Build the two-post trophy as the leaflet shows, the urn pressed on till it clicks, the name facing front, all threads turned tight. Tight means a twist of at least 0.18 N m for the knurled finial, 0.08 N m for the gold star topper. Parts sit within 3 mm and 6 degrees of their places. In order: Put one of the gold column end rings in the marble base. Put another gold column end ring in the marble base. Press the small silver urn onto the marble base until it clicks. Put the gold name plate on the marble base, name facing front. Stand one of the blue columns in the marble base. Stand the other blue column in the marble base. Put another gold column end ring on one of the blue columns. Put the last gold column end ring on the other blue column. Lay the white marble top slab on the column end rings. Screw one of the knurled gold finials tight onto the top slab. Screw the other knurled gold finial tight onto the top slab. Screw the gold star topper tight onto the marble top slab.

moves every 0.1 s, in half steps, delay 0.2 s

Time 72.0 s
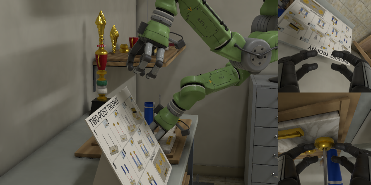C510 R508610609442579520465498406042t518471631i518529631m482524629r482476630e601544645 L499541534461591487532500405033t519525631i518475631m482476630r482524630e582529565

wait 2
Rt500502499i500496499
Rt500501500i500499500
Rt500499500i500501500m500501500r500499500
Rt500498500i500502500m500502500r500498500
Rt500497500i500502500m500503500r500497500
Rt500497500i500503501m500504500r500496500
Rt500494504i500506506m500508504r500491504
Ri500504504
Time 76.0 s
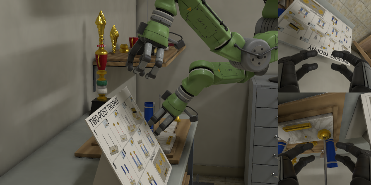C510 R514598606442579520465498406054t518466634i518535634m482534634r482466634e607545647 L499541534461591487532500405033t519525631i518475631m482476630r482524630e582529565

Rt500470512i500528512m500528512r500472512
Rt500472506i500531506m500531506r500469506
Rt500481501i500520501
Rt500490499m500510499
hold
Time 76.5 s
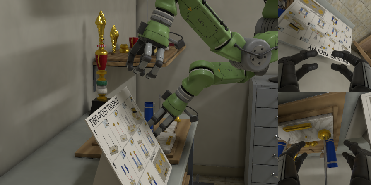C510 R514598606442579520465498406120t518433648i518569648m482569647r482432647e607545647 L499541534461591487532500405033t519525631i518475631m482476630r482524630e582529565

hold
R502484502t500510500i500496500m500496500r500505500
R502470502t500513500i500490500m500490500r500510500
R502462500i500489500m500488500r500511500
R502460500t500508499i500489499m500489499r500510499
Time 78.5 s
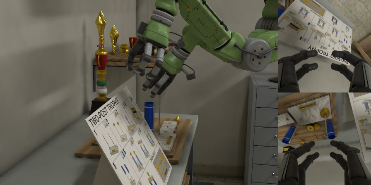C510 R511564611448582523457498410033t518471647i518519647m482519647r482480647e599534644 L500541534461591487532500405033t519525631i518475631m482476630r482524630e582529565

R477526536494520490500i500491498m500491498r500509498
R477530536494520490500t500502500i500499500m500499500r500501500
R477532536494520490500t500501500i500499500m500499500r500502500
R477534536494520490500t500505499i500496498m500496498r500505498
R479536538492520492500t500503500i500502500m500502500r500498500
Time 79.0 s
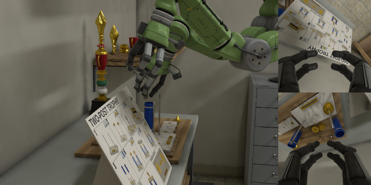C510 R504571621462588528439499421018t518481646i518514646m482514646r482486646e590531645 L500541534461591487532500405033t519525631i518475631m482476630r482524630e582529565

R481542540492520492500t500502499i500497499m500497499r500502499
R481546540494518492500t500500501i500504502m500504502r500496502
R485548540494516494500t500500501r500497501
R489550540494514496500i500503501m500503501
R493552536494510496500
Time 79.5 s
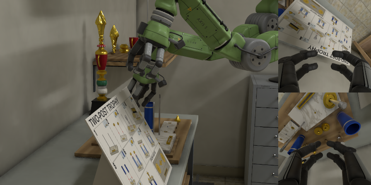C510 R498583631475592529426500433015t518483646i518515647m482515646r482486646e583529649 L499541534461591487532500405033t519525631i518475631m482476630r482524630e582529565

R495550534496508498500
R500544530
R504538524498502500500
R506534520
R504530518
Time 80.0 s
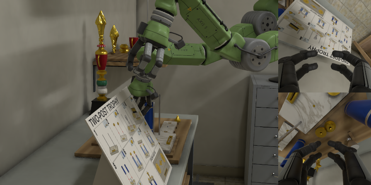C510 R497595639479594528422500438016t518484647i518516647m482516646r482484647e581532652 L499541534461591487532500405033t519525631i518475631m482476630r482524630e582529565

R504526514
R504518512
R504510508
hold
hold
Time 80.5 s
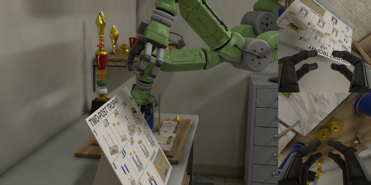C510 R497602642479594527421500438016t518484647i518516647m482516646r482484647e582534654 L499541534461591487532500405033t519525631i518475631m482476630r482524630e582529565

hold
hold
R504514498
R506530496
R506530496
R504520498498498500500
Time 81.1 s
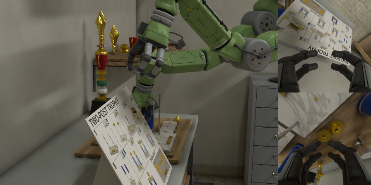C510 R498606642479594527421500438016t518484647i518516647m482516646r482484647e582534654 L500541534461591487532500405033t519525631i518475631m482476630r482524630e582529565

R504514500
R504510502
R504506502
R504504504
R500504512
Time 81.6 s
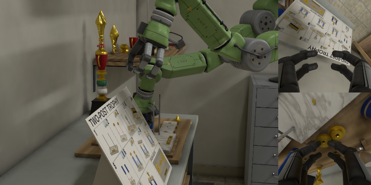C510 R498609641478594526422499437015t518484647i518515646m482516646r482484647e581534653 L500541534461591487532500405033t519525631i518475631m482476630r482524630e582529565

R496504520
R494504526
R492504530i500502501
R492504530
R492504530
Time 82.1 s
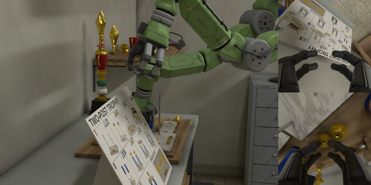C510 R496610645479594526422500437015t518485646i518515646m482516646r482484647e580534655 L500541534461591487532500405033t519525631i518475631m482476630r482524630e582529565

R492504530
R492504528
R492504530
R492504530
R492504530i500502501
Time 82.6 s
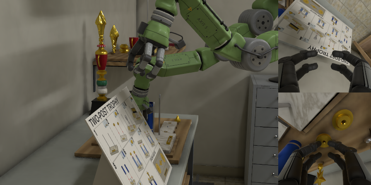C510 R492610653479594526422500437015t518485646i518516646m482516646r482484647e578533658 L500541534461591487532500405033t519525631i518475631m482476630r482524630e582529565

R494504530
R494504528
R494504524t501498500
R498504518
hold
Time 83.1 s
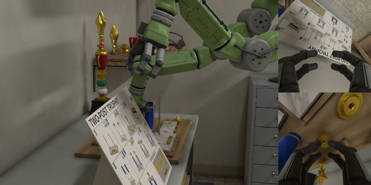C510 R490610658479594526422499437015t518485646i518516646m482516646r482484647e576531661 L500541534461591487532500405033t519525631i518475631m482476630r482524630e582529565

Rt500498501
hold
Ri500502502
Rt499498501
R506500504 L502500506t500503500i500497500m500497500r500503500
R506482504i500502501 L500502524500502500500t500508501i500492501m500491502r500509502
R502460504t500500501 L501504544500506498500t500510504i500490504m500490504r500510504
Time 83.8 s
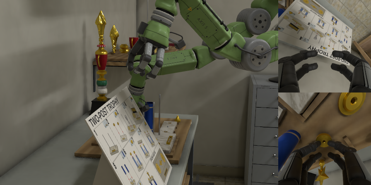C510 R490609659479594526422500437018t518483647i518517648m482516646r482484647e576532661 L500541535461591488532500405036t519526631i518474631m482474630r482525630e582529565

R492444504502498502500t500501500i500500499 L501504564500510498500m500492504r500508504
R482440508502496500500t500502499i500499499 L501506578502512498500
R466440519500492500500 L499510590502514498500
R459440533500488500500 L498512598502516496500
R491448558500484500500 L498512604500516496500
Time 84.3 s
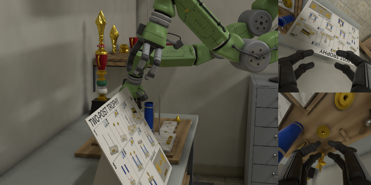C510 R485596661477594526424500435016t518484647i518517647m482516646r482484647e575529662 L499543552462592491523500403054t519535635i518465635m482465635r482535635e583531572

R533452577500482500500 L498512606500516496500
R567466585500482500500 L502512606502516496500
R579472581502484500500 L502510606502516496500
R585478577502484498500 L500510604502516498500
R585480577502486498500 L498512602502516498500
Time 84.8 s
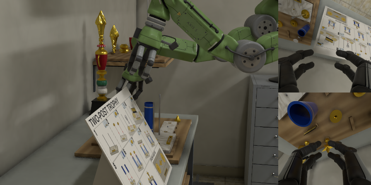C510 R496584681473594522436499423016t518484646i518516647m482516646r482484647e587537672 L498547583465594497507500400054t519535635i518465635m482465635r482535635e584532580

R583482577502486498500 L498514602502516496500
R581482577502486498500 L496512602502516496500
R583482577500486498500 L498512604500518496500
R585482575500486498500 L498512604500518498500
R583482575502486500500 L500512604502516498500
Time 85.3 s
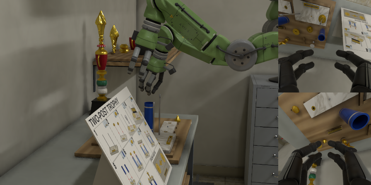C510 R517579701470594518448500415016t518484646i518516647m482516646r482484647e607545680 L497551611469595502492499400054t519535635i518465635m482465635r482535635e580532590

R579482571502486500500 L500514602502516496500
R571484563502488498500 L498522598500518496500e481488540
R559486553502490498500 L493534590500520494500
R547490539500492498500 L493558574500520492500
R534492529 L491580550498522488500
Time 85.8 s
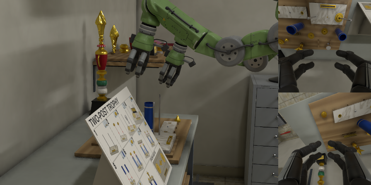C510 R535575718468594515458500409016t518484646i518516647m482516646r482484647e621546682 L496558637474597506476499403054t519535635i518465635m482465635r482535635e575529601

R520494516502498498500 L492592520498522486500
L492598494498520488500
R502498496500500500500 L492602476498518488500
R502498496 L494600468496516488500
L493596466496514488500
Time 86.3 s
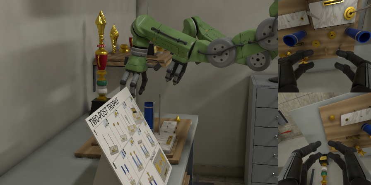C510 R539574721468594514460501408016t518484646i518516647m482516646r482484647e623546682 L494581641487599505460500408054t519535635i518465635m482465635r482535635e570532603

Re500492500 L494592468496514488500e488506494
L494580474496514490500
L496568476496510492500
L496552480496508496500
L498538484498506498500
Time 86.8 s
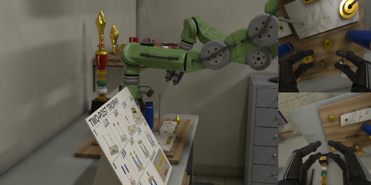C510 R539574721468594514460500408016t518484646i518516647m482516646r482484647e624545682 L492604634499600501449500414054t519535635i518465635m482465635r482535635e564532603

L500520490
L502506494500500500500
hold
hold
hold
hold
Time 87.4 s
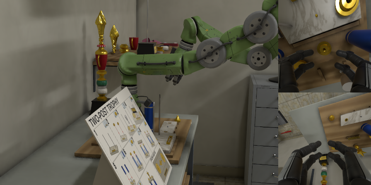C510 R539574721468594514460500408016t518484646i518516647m482516646r482484647e624545682 L492609632500600500447500415054t519535635i518465635m482465635r482535635e562532603

hold
L502498498
L502498496
hold
L502498498
hold
L502500500
L500514502
L498526504500502500500
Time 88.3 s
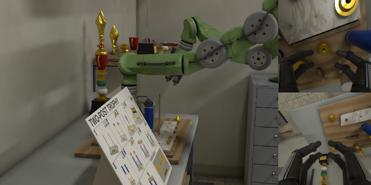C510 R539574721468594514460500408016t518484646i518516647m482516646r482484647e624545682 L492610632500600500447500415054t519535635i518465635m482465635r482535635e562532603

L500532502
L500532502
L502528500
L502520498
L504510498
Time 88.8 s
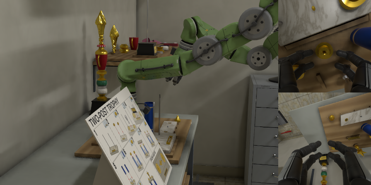C510 R539574721468594514460500408016t518484646i518516647m482516646r482484647e624545682 L491618633500600500446500416054t519535635i518465635m482465635r482535635e558529604

L504504498
hold
hold
Lt500494496i500505496m500505496r500495496
Li500510496m500510496r500490496
Li500506497m500506497r500494497
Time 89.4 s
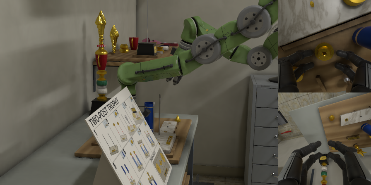C510 R539574721468594514460500408016t518484646i518516647m482516646r482484647e624545682 L491619633500600500446500416049t519532633i518468633m482468633r482532633e558529605

Lt500501500i500498500
Lt500503503i500502499m500501500r500499500
Lt500500502i500506498m500505498r500495498
Lt500497500i500510496m500508497r500492497
Li500508497
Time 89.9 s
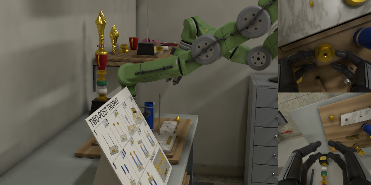C510 R539574721468594514460500408016t518484646i518516647m482516646r482484647e624545682 L491619633500600500446500416044t519532633i518472631m482475630r482525630e558529605

Lt500495497i500507498m500505499r500495499
Lt500495496m500503500
Lr500498500
Li500507499
hold
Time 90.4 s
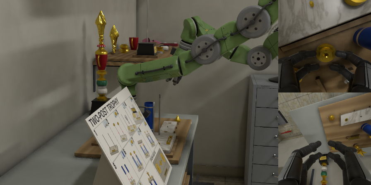C510 R539574721468594514460500408016t518484646i518516647m482516646r482484647e624545682 L491619633500600500446500416042t519531631i518473630m482481628r482519628e558529605

L504488498
L502470498
L504454500
L506446504500498500500
L510440508498496500500
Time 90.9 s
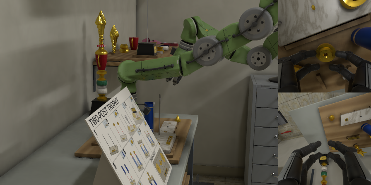C510 R539574721468594514460500408016t518484646i518516647m482516646r482484647e624545682 L491614633500600500446500416042t519531630i518473631m482482628r482518628e560531604

L514430516498494500500
L518418522500494498500
L522408524500492498500t500496499i500508497
L524400526500492498500
L526398526500490498500
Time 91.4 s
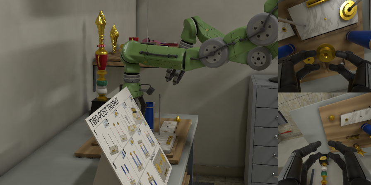C510 R539574721468594514460500408016t518484646i518516647m482516646r482484647e624545682 L495594637499600500451500413042t519531630i518473631m482482628r482518628e565531604

L534402523500490498500
L546412521498490498500
L558436513498490498500
L566468503500490498500
L562494495500492498500
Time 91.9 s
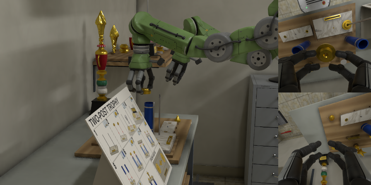C510 R539574721468594514460500408016t518484646i518516647m482516646r482484647e624545682 L505571643499600500459500409042t519531630i518473631m482482628r482518628e571527606

L550506493
L532508494498498498500
L516504496
hold
L502500498500500498500
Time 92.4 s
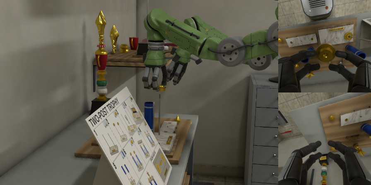C510 R539574721468594514460500408016t518484646i518516647m482516646r482484647e624545682 L516571642499600500463500407042t519531630i518473631m482482628r482518628e579531603

hold
hold
hold
hold
L500512498
L500522500
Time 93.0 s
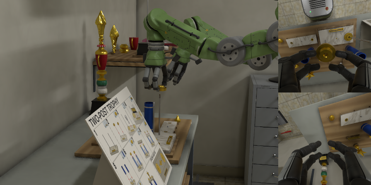C510 R539574721468594514460500408016t518484646i518516647m482516646r482484647e624545682 L516571642500600500463500407042t519531630i518473631m482482628r482518628e579531603

L502524500
L502520498
L502520498t500496500i500508496
L502522498500500502500
L502518498502500508500
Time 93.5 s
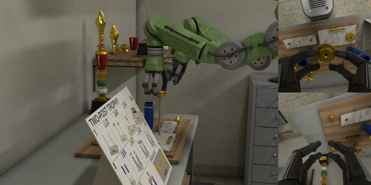C510 R539574721468594514460500408016t518484646i518516647m482516646r482484647e624545682 L516577642500600500463500407042t519532631i518474630m482482628r482518628e580534603

L502514498506500514500
L502512498508500520500
L504514498508500524500
L504514498510500526500
L504514498510500526500
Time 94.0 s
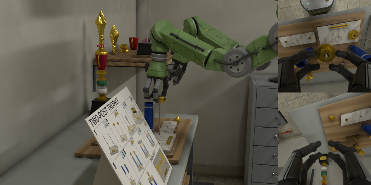C510 R539574721468594514460500408016t518484646i518516647m482516646r482484647e624545682 L516582642487599505463499407042t519532632i518475629m482482628r482518628e586541599

L504514496510500526500
L502514496510500526500
L502516496510500526500
L504516496510500526500
L504514498510500526500
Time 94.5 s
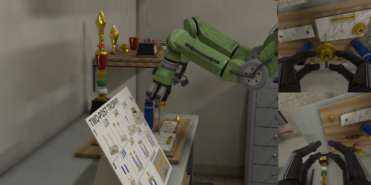C510 R539574721468594514460500408016t518484646i518516647m482516646r482484647e624545682 L515586642464592514463499407042t519532632i518474629m482482628r482518628e599549592

L504516498510500526500
L504518496510500526500
L504522496510500524500
L504544498506500516500
L502566498
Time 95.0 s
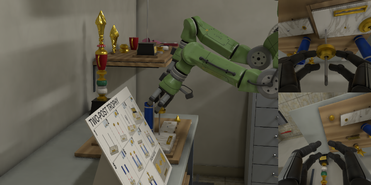C510 R539574721468594514460500408016t518484646i518516647m482516646r482484647e623545682 L515591642443579522463500407042t519532632i518474629m482482628r482518628e611554584

L502570498
L502562498i500506499
L502550498
L502538498
L502528498
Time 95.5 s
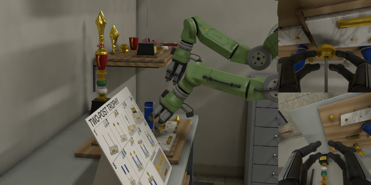C510 R539574721468594514460500408016t518484646i518516647m482516646r482484647e623545682 L515606642442579522463499407042t519532632i518474630m482482628r482518628e613556582

L502522498
L500514498
hold
L502504498
hold
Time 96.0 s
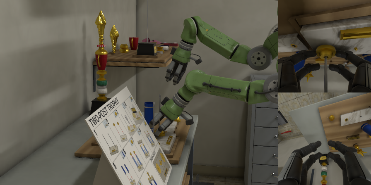C510 R539574721468594514460500408016t518484646i518516647m482516646r482484647e623545682 L515610642442578522463499407042t519531631i518474630m482482628r482518628e613557582

L500500500
hold
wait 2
L502498500
hold
hold
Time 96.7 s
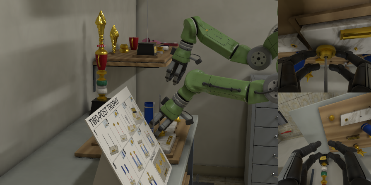C510 R539574721468594514460500408016t518484646i518516647m482516646r482484647e623545682 L515610642442579522463499407042t519532631i518474630m482482628r482518628e613557583

hold
hold
L500500498t500498499i500503499
Lt500500501i500500501
Lt500501501i500499500m500499500r500501500
Lt500502503i500499500m500498500r500502500
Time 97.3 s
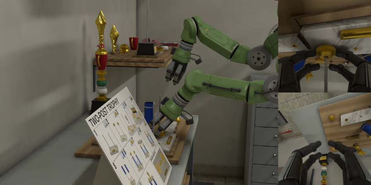C510 R539574721468594514460500408016t518484646i518516647m482516646r482484647e623545682 L515610642442579522463500407043t519532631i518473630m482482628r482518628e613557582

Lt500502503i500498499m500497500r500503500
Lt500503505i500497499m500496500r500504500
Lt500508509i500493504m500489502r500511502
Lm500487505r500513505
Lt500508505m500489505r500511505
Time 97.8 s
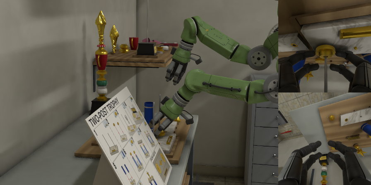C510 R539574721468594514460500408016t518484646i518516647m482516646r482484647e623545682 L515610642442579522463499407047t519533635i518469631m482477629r482523629e613557583

Lt500508503i500499501
Lt500504499
Lt500505499r500501501
Lt500507500r500501501
Lt500509501
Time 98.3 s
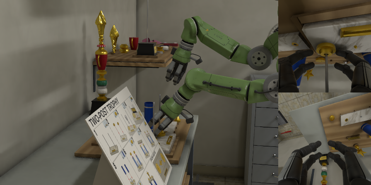C510 R539574721468594514460500408016t518484646i518516647m482516646r482484647e623545682 L515610642442579522463499407053t518534635i518465634m482466634r482534634e613557583

Lt500508501
hold
Rt500499500m500501500r500499500 Lt500504501
Rt500493500i500506499m500506500r500494500 L510496494
Rt500489500i500510499m500510500r500490500 L524482488t500503502
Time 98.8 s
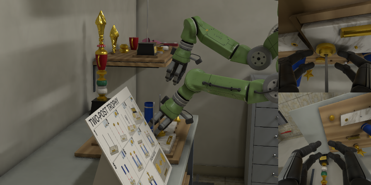C510 R539574721468594514460500408016t518484646i518516647m482516646r482484647e623545682 L515610643442579522463499407057t518538635i518465634m482466634r482535634e613557583

R494498486500498500500i500509500 L530464488t500500501
R486500470500496498500m500506500r500494500 L530452488t500498503
R475502454500494496500 L516442490500494498500t500496501
R465504441498492496500 L500432496498486494500t500496499
R455506429496490494500i500501500 L482418500498480492500t500496496
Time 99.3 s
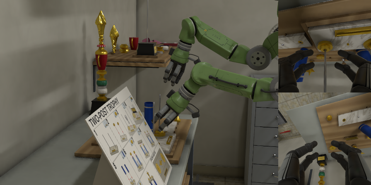C510 R535575715469594514462501407036t518473646i518526647m482526647r482474647e621545682 L521600639442579521465500406058t518539638i518465634m482466634r482535634e618556579

R449506421496488494500 L470408502498478492500
R447506415496488492500 L464400503498474490500
R449506413496488488500 L464396501498472490500
R447504413496488486500 L466396487498472490500
R447504413494488486500 L468402470498472490500
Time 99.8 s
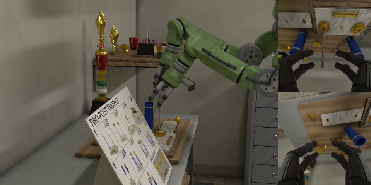C510 R522577694476597508472501404037t518473646i518526647m482526647r482474647e609542680 L514576639445583508485500401054t518535634i518465634m482466634r482535634e605551589

R449504413494488484500 L469412448500474490500
R451504417496488482500 L475428426500478490500
R455504425496490482500 L481446408500482492500
R461502435496490484500 L486464398500486496500
R469502448496492488500 L490476392500488496500
